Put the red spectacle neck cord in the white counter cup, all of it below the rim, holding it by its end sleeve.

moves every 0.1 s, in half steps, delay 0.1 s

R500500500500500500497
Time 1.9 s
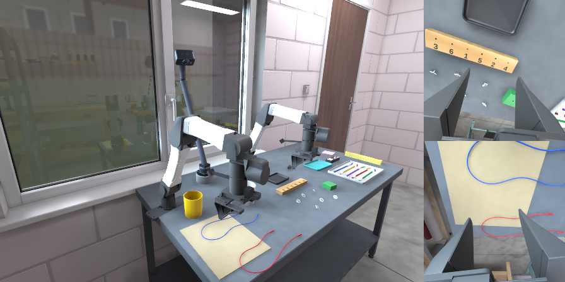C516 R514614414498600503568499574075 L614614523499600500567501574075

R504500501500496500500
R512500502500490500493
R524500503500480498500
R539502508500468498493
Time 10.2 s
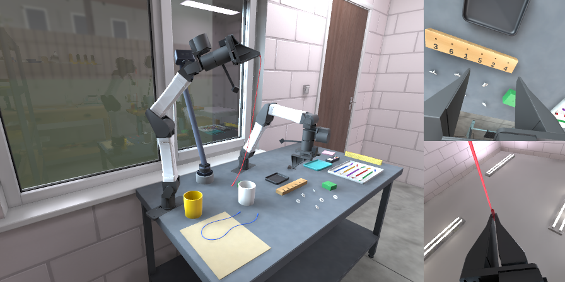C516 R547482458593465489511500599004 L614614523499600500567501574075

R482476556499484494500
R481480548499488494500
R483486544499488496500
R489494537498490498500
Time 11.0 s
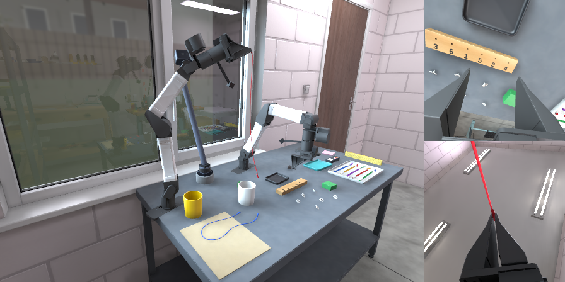C516 R543478476592461508492500600004 L614614523499600500567501574075

R489492506
hold
hold
hold
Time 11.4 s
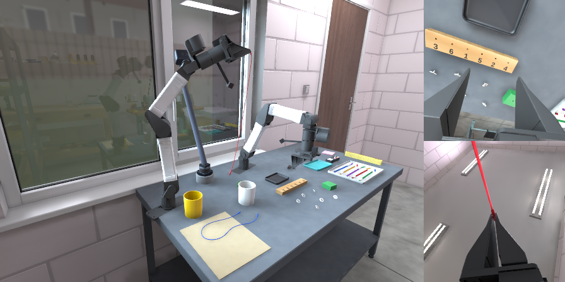C516 R543478478592461509490500599004 L614614523499600500567501574075

hold
hold
hold
hold
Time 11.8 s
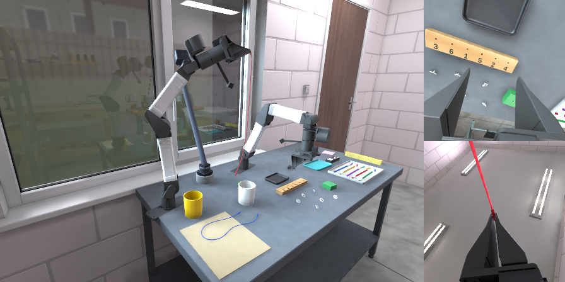C516 R543478479592461509490500599004 L614614523499600500567501574075

hold
hold
hold
hold
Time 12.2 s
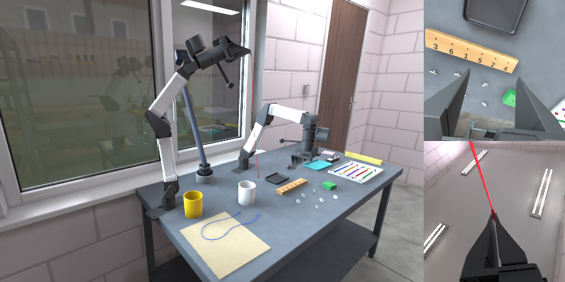C516 R543478479592461509490500599004 L614614523499600500567501574075

hold
hold
hold
hold
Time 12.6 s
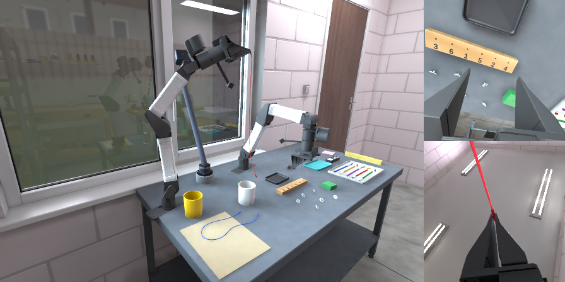C516 R543478479592461509490500599004 L614614523499600500567501574075

hold
hold
hold
hold
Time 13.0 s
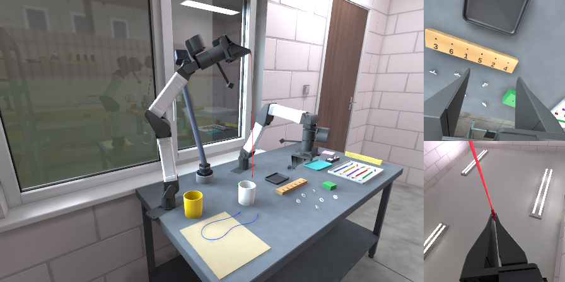C516 R543478479592461509490500599004 L614614523499600500567501574075

hold
hold
hold
hold
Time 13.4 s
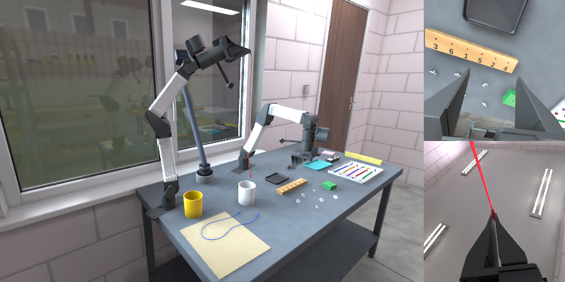C516 R543478479592461509490500599004 L614614523499600500567501574075

hold
hold
hold
hold
